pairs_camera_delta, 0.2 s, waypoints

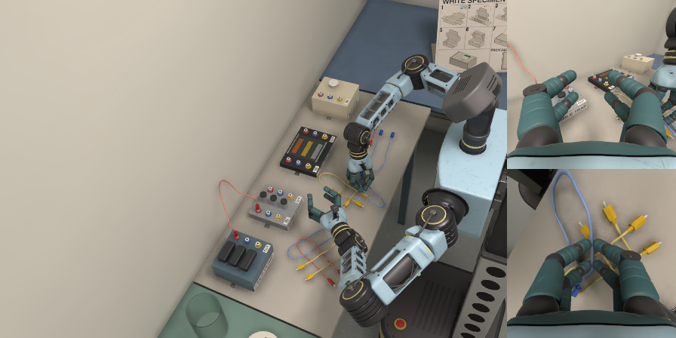R 380 55 1942, 18 77 61, -97 26 -4, 1, tips 19 -8 133, 19 9 133, -19 9 133, -19 -8 133. L 212 91 1785, -39 -68 62, 91 -38 15, 42, tips 19 29 131, 19 -28 131, -19 -28 131, -19 28 131. Base. Camera 1615, -13 -62 -77

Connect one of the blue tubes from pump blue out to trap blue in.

R: position x=-6 y=-28 z=-34 rotation rx=-1.2 ry=+0.5 rz=+1.1 grip=-1 thumb thumb_x=+0 thumb_y=+16 thumb_z=-7 index index_x=+0 index_y=-21 index_z=-10 middle middle_x=+0 middle_y=-23 middle_z=-12 ring ring_x=+0 ring_y=+23 ring_z=-12 | L: position x=+1 y=+0 z=+1 grip=+7 thumb thumb_x=+0 thumb_y=+3 thumb_z=+0 index index_x=+0 index_y=-4 index_z=+0 middle middle_x=+0 middle_y=-4 middle_z=+0 ring ring_x=+0 ring_y=+4 ring_z=+0 | base forward=+0 left=+0 turn_left=+0.0
